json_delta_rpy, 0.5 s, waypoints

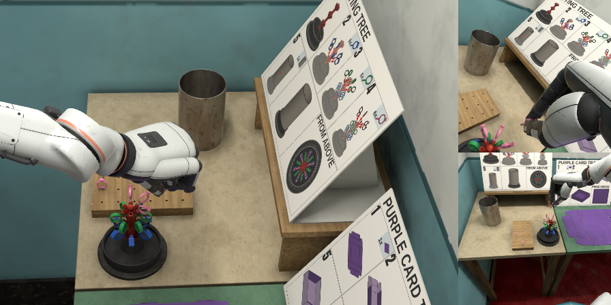R 595 -120 200, 17 12 -98, 98 7 17, 0, tips 21 59 176, 24 73 178, 9 64 89, -14 61 80, -31 59 72. Base. Camera 134 -906 1157, 44 57 -69, 83 -56 6

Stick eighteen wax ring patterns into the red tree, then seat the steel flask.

{"arm": {"position": {"x": -50.1, "y": -22.1, "z": -0.6}, "rotation": {"roll": 9.1, "pitch": 5.0, "yaw": -18.5}, "thumb": {"thumb_x": 0.7, "thumb_y": 5.9, "thumb_z": -1.9}, "index": {"index_x": 0.8, "index_y": -5.9, "index_z": -2.0}, "middle": {"middle_x": 0.0, "middle_y": -0.5, "middle_z": 0.2}, "ring": {"ring_x": -0.4, "ring_y": -0.3, "ring_z": 0.0}, "little": {"little_x": 0.8, "little_y": -0.5, "little_z": 0.5}}, "base": {"forward": -0.2, "left": -0.1, "turn_left": 0.0}}
